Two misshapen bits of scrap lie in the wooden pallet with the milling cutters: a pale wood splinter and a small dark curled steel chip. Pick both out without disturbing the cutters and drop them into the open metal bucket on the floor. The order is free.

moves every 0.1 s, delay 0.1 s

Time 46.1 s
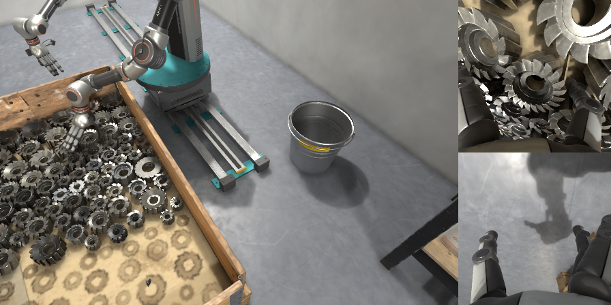C550 R244721590500600500580500440126t500424645i523602629m500574647r477602629e287632658 L335734467488597479546524585126t500561644i523396628m500393625r477398630e419645494

L500495500
L500496500r500499499
Lr500499499
hold
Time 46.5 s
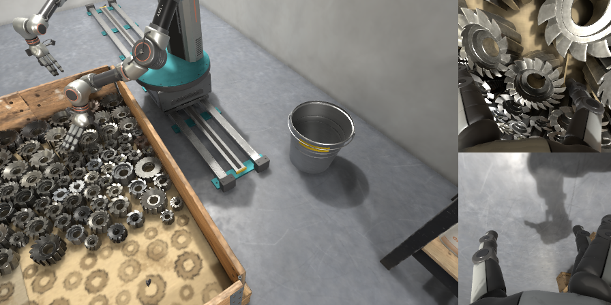C550 R244721590500600500580500440126t500424645i523602629m500574647r477602629e287632658 L335733467488597478546525585126t500561644i523396628m500393625r477399630e420645494

Lr500499499
Lr500499499
hold
Lr500499499
Lr500499499
Lr500499499
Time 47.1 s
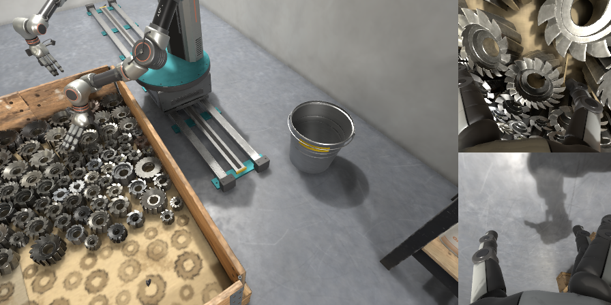C550 R244721590500600500580500440126t500424645i523602629m500574647r477602629e287632658 L335733467488597478546525585126t500561644i523396628m500393625r477400632e420645494

L500497500r500499499
L499494500r500499499
L499493500r500499499
L499494500r500499499
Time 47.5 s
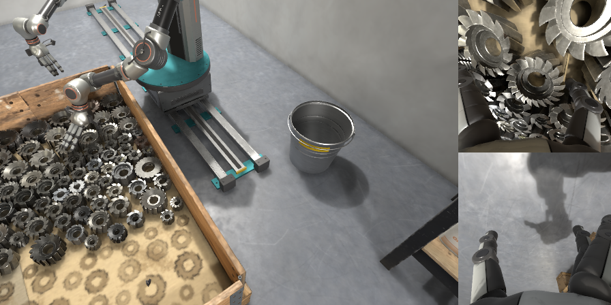C550 R244721590500600500580500440126t500424645i523602629m500574647r477602629e287632658 L335731467488597478546525585126t500561645i523396628m500393625r477402633e420645493

Lr500499499
L500499499r500499499
Lr500499499
Lr500499499
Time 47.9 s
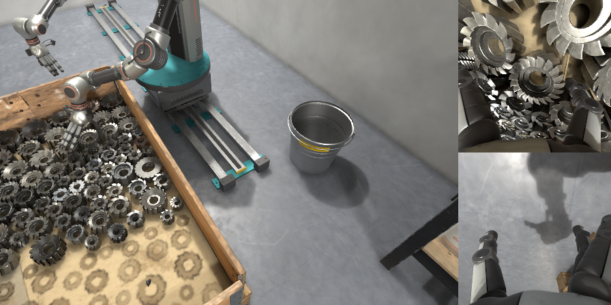C550 R244721590500600500580500440126t500424645i523602629m500574647r477602629e287632658 L334730467488597479546524585126t500561644i523396628m500393625r477404635e421645493

L500500500r500499499
Lr500499499
Lr500499499
Lr500499499
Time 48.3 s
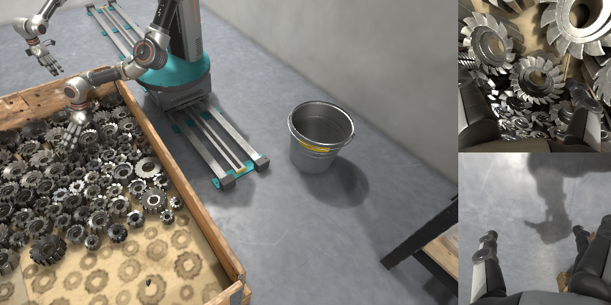C550 R244721590500600500580500440126t500424645i523602629m500574647r477602629e287632658 L334730467488597479546524585126t500561644i523396628m500393625r477406637e421645492

L500499500r500499499e500497496
L500497500r500499499
L500494500r500499499
L500493500r500499499
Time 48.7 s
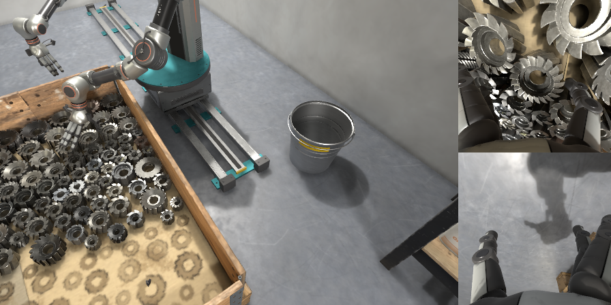C550 R244721590500600500580500440126t500424645i523602629m500574647r477602629e287632658 L335728467488597478546525585126t500561644i523396628m500393625r477409639e421644491

L499493500r500499499
Lr500499499
Lr500499499
Lr500499499
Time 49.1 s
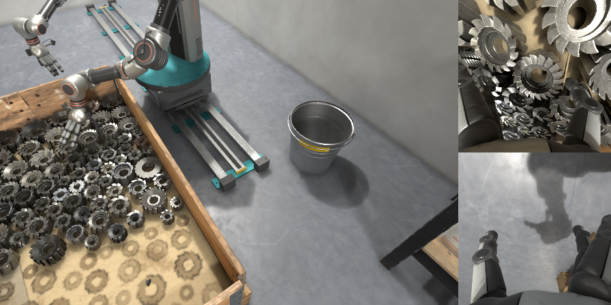C550 R244721590500600500580500440126t500424645i523602629m500574647r477602629e287632658 L334727467488597478546525585126t500561644i523396628m500393625r477413642e422643490

L500499500r500499499
Lr500499499
Lr500499499
Lr500499499
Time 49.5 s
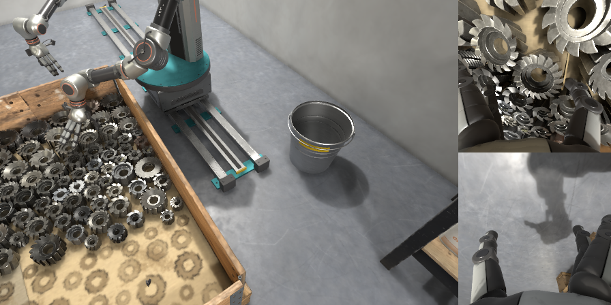C550 R244721590500600500580500440126t500424645i523602629m500574647r477602629e287632658 L334726467488597479546525585126t500561644i523396628m500393625r477418644e422643490

Lr500499499
Lr500499499
Lr500499499
Lr500499499
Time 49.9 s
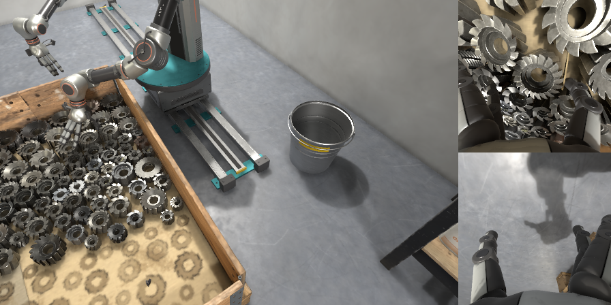C550 R244721590500600500580500440126t500424645i523602629m500574647r477602629e287632658 L334726467488597479546524585126t500561644i523396628m500393625r477423647e422643490

Lr500499500
Lr500499500
hold
Lr500499500
hold
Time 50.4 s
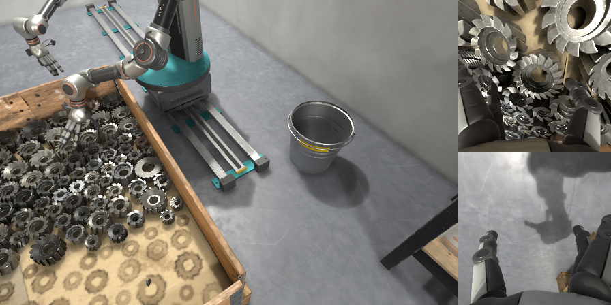C550 R244721590500600500580500440126t500424645i523602629m500574647r477602629e287632658 L334726467488597479546524585126t500561644i523396628m500393625r477424648e422643490

hold
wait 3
Lr500499500
hold
Lr500499500
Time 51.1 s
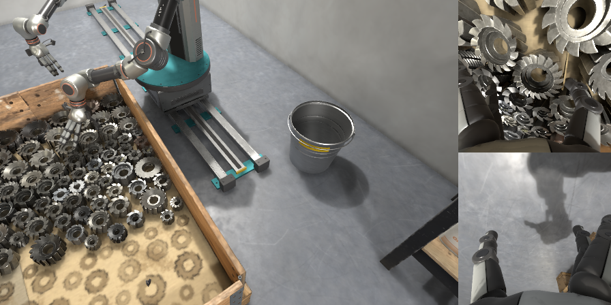C550 R244721590500600500580500440126t500424645i523602629m500574647r477602629e287632658 L334726467488597479546524585126t500561644i523396628m500393625r477422646e422643490

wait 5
Lr500499499
hold
hold
Lr500497499
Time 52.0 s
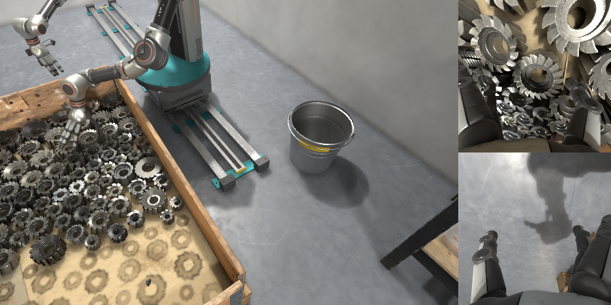C550 R244721590500600500580500440126t500424645i523602629m500574647r477602629e287632658 L334726467488597479546524585126t500561644i523396628m500393625r477421646e422643490

hold
Lr500497499
hold
hold
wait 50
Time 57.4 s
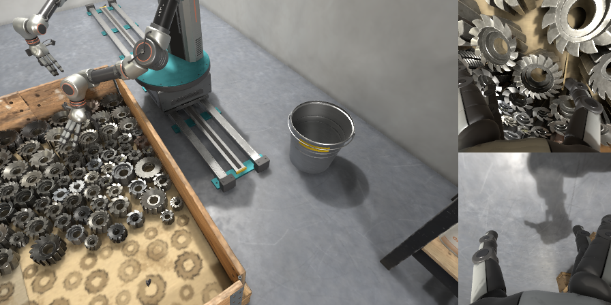C550 R244721590500600500580500440126t500424645i523602629m500574647r477602629e287632658 L334726467488597479546524585126t500561644i523396628m500393625r477419645e422643490

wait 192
L499501500
hold
L499501500499499500500
L499501500
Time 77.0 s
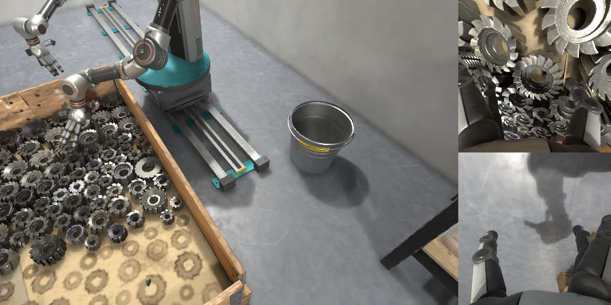C550 R244721590500600500580500440126t500424645i523602629m500574647r477602629e287632658 L334727467488597478546525585126t500561644i523396628m500393625r477419645e421644491

L499501500
L499501500499499501500
L499501500
L499502500
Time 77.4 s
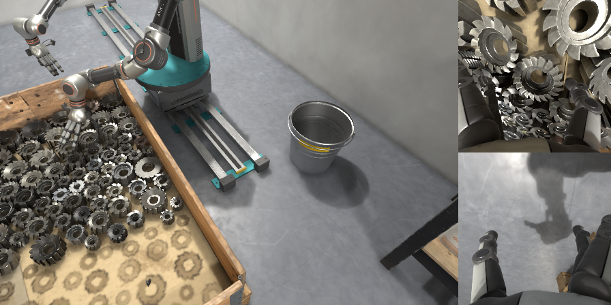C550 R244721590500600500580500440126t500424645i523602629m500574647r477602629e287632658 L334727467488597477544526586126t500561644i523396628m500393625r477419645e421644491

L498502500500499500500
L498501501499499500500
hold
L499501500499499501500
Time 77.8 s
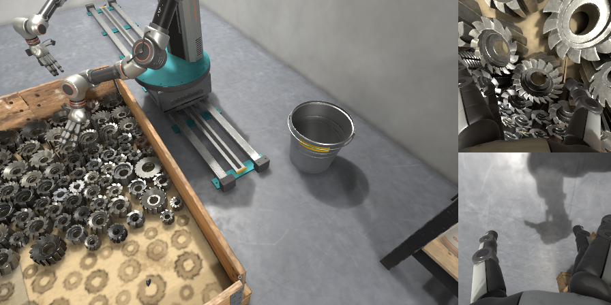C550 R244721590500600500580500440126t500424645i523602629m500574647r477602629e287632658 L333728467488596476544527586126t500561644i523396628m500393625r477419645e420644492

L499502500
hold
L499501500499499500500
L499501501
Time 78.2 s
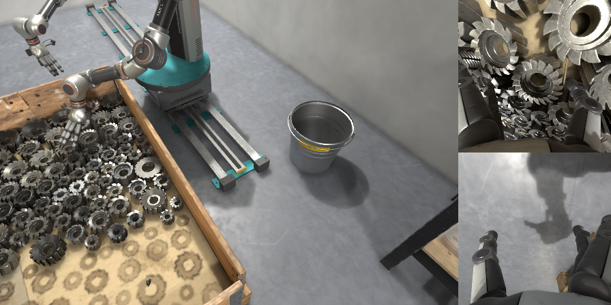C550 R244721590500600500580500440126t500424645i523602629m500574647r477602629e287632657 L333728467488596475542528586126t500561644i523396628m500393625r477419645e420644493

L499501501
L499501500
hold
hold
hold
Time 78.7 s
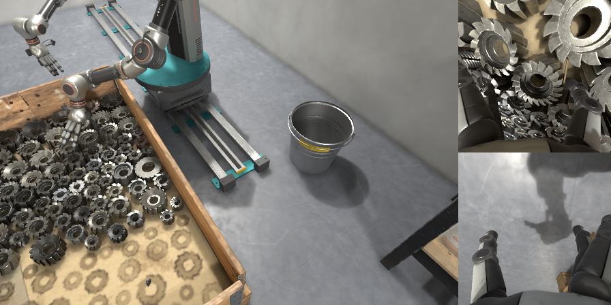C550 R244721590500600500580500440126t500424645i523602629m500574647r477602629e287632658 L332728467488596475542528586126t500561644i523396628m500393625r477419645e419644493

hold
L501498499
L502491498
L503485498
L504488498
L504494498
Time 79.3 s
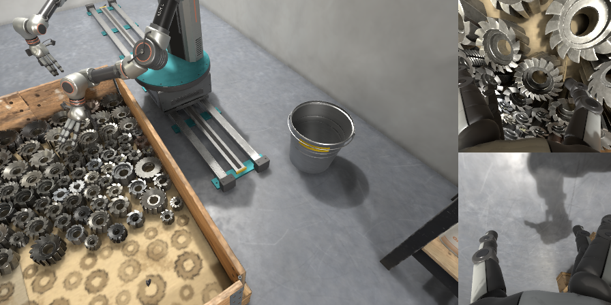C550 R244721590500600500580500440126t500424645i523602629m500574647r477602629e287632658 L333724467488596474542528586126t500561644i523396628m500393625r477419645e422644491

L502498499
hold
hold
hold
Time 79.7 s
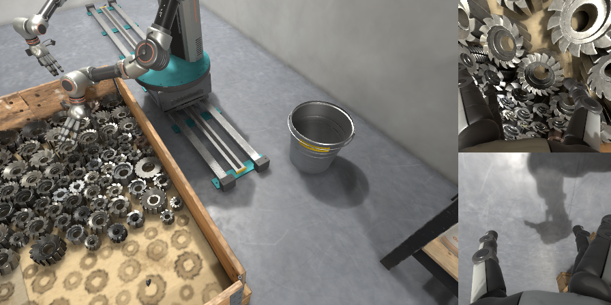C550 R244721590500600500580500440126t500424645i523602629m500574647r477602629e287632658 L334723467488596474542528586126t500560644i523396628m500393625r477419645e423644490

hold
L501497503
L501494508
L501493511
L501494511500499500500
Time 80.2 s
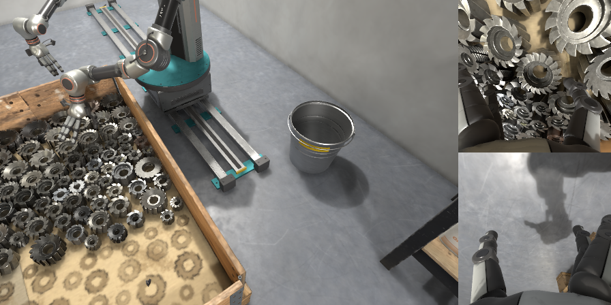C550 R244721590500600500580500440126t500424645i523602629m500574647r477602629e287632658 L334722468488596474542528586126t500560644i523396628m500393625r477419645e424644490

L500497508
hold
hold
L500500500
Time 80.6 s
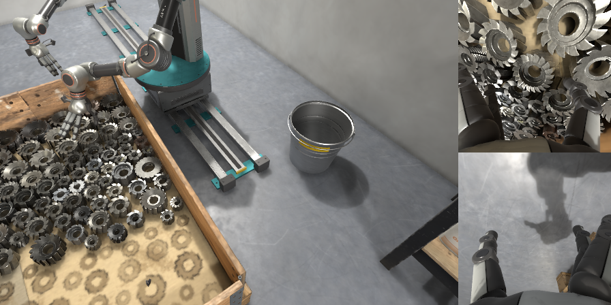C550 R244721590500600500580500440126t500424645i523602629m500574647r477602629e287632658 L335720471488596474541528587126t500560645i523396628m500393625r477419645e425645491

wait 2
L497499499500503500500
L494499498500507500500
L490499497500510500500
L488498496500512500500
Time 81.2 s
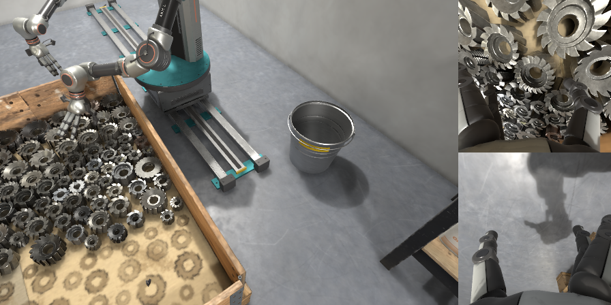C550 R244721590500600500580500440126t500424645i523602629m500574647r477602629e287632657 L333720471486596475547528583126t500560645i523396628m500393625r477419645e423644490

L487497496500513500500e491490493
L487498497501514500500
L487498498501514500500
L488498499500513500500
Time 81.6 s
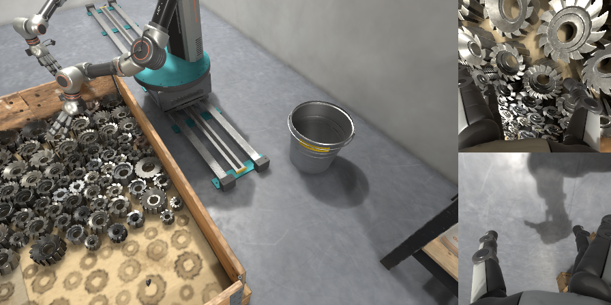C550 R244721590500600500580500440126t500424645i523602629m500574647r477602629e287632657 L328719469482596478561528574126t500560645i523396628m500393625r477419645e420641488

L490498498500510500500
L493499499500507500500
L497500499500504500500
hold
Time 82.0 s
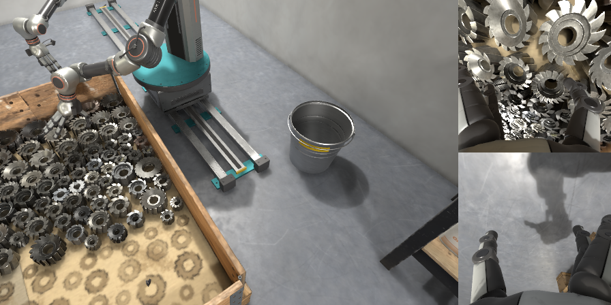C550 R244721590500600500580500440126t500424645i523602629m500574647r477602629e287632657 L323719469479596482573528563126t500560645i523396628m500393625r477419645e416638487

L500499500
hold
L500500500t500499501
Lt500501501
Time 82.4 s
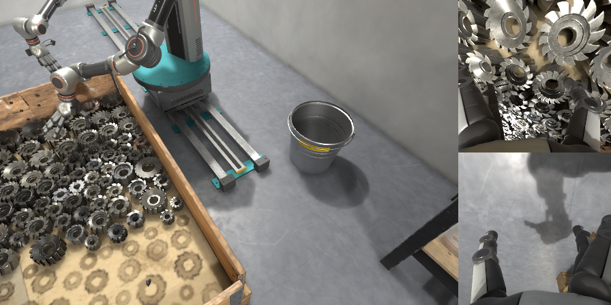C550 R244721590500600500580500440126t500424645i523602629m500574647r477602629e287632657 L323718469479596482573528562126t500560645i523396628m500393625r477419645e417638487

hold
Lt500502500
Lt500503500
Lt500503500
Lt500503500
Lt500503500
Lt500504500
hold
Lt500504499
Lt500505499
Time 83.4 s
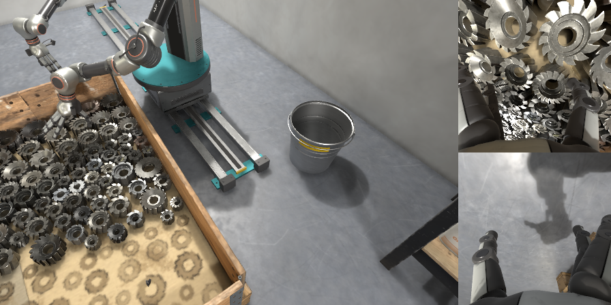C550 R244721590500600500580500440126t500424645i523602629m500574647r477602629e287632657 L323718469479596482573528562126t500568645i523396628m500393625r477419645e417638487

Lt500505499
Lt500516495i500500499m500503503r500494496
Lt500516495
Lt500513495i500499499r500494496
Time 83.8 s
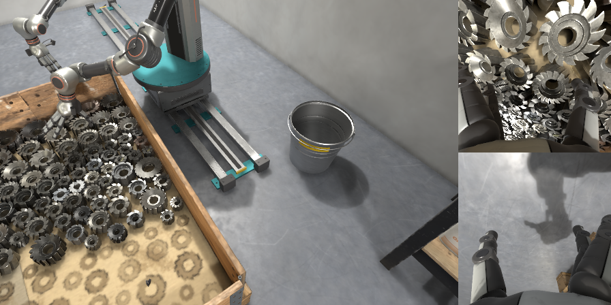C550 R244721590500600500580500440126t500424645i523602629m500574647r477602629e287632657 L323718469479596482573528562126t500581642i523398630m500395627r477418644e417638487

Li500496496r500494496
Lm500501501
Li500497497r500494496
Lr500494496
Lr500494496
Lr500494496
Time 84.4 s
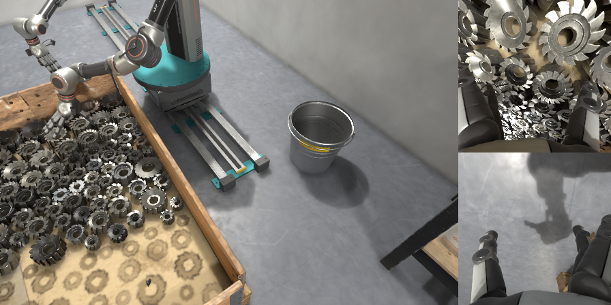C550 R244721590500600500580500440126t500424645i523602629m500574647r477602629e287632657 L323718469479596482573528562126t500587639i523397629m500396628r477415643e417638487

Lr500494496
Lr500494496
Lr500494496
Lr500494496
Lr500494496
Lr500494496
Lr500494496
Lr500494496
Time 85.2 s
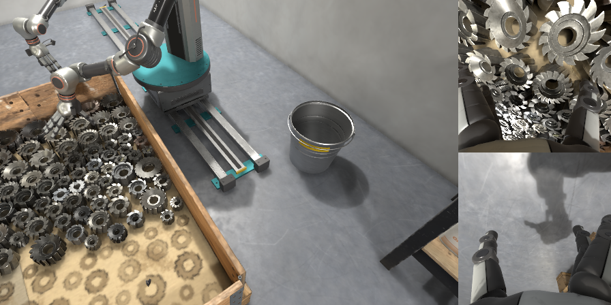C550 R244721590500600500580500440126t500424645i523602629m500574647r477602629e287632657 L323718469479596482573528562126t500587639i523397629m500396628r477410639e417638487

Lr500494496
Lr500494495
Lr500494495
L500501500r500493493
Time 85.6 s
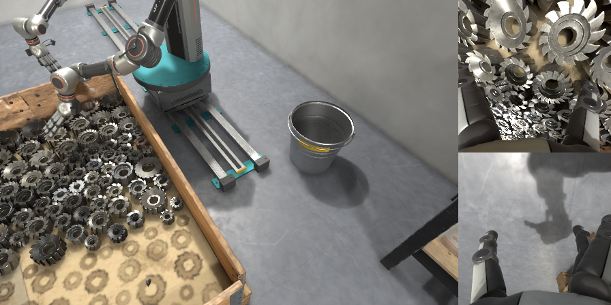C550 R244721590500600500580500440126t500424645i523602629m500574647r477602629e287632657 L323718469479596482573528562126t500587639i523397629m500396628r477405635e417638487

L502506499r500494494
L503512499
L502515500r500497498
L501515501
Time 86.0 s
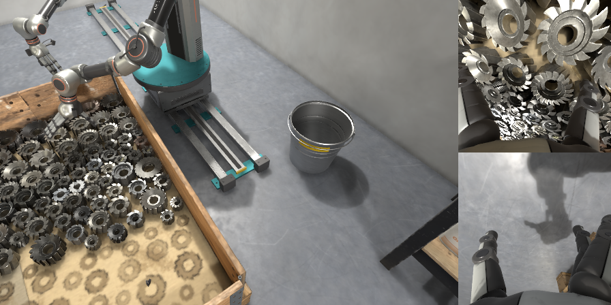C550 R244721590500600500580500440126t500424645i523602629m500574647r477602629e287632657 L324721469479596482573528562126t500587639i523397628m500396628r477398629e416639488

L501516501
L500516501
L500515501
L500513502
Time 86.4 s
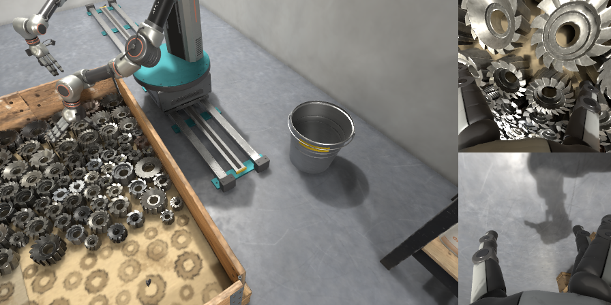C550 R244721590500600500580500440126t500424645i523602629m500574647r477602629e287632657 L324728469479596482573527562126t500587639i523397628m500396628r477396628e414641492

L501508502
hold
hold
hold
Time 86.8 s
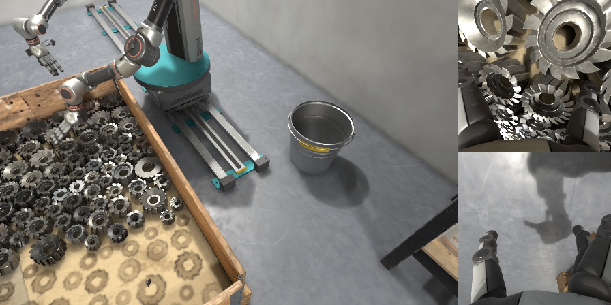C550 R244721590500600500580500440126t500424645i523602629m500574647r477602629e287632657 L324732470479596482573528562126t500587639i523397628m500396628r477396628e413642494

L499503500
L499504500
L500503500
hold
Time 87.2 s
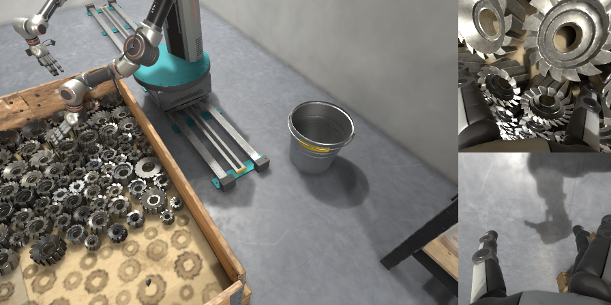C550 R244721590500600500580500440126t500424645i523602629m500574647r477602629e287632657 L324733470479596482573528562126t500587639i523397628m500396628r477396628e412642495

hold
hold
hold
L500501500
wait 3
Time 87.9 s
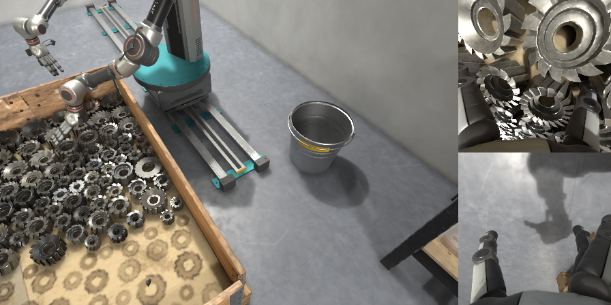C550 R244721590500600500580500440126t500424645i523602629m500574647r477602629e287632657 L324733470479596482573528562126t500587639i523397628m500396628r477396628e412642495

hold
L500501500
hold
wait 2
L500501500
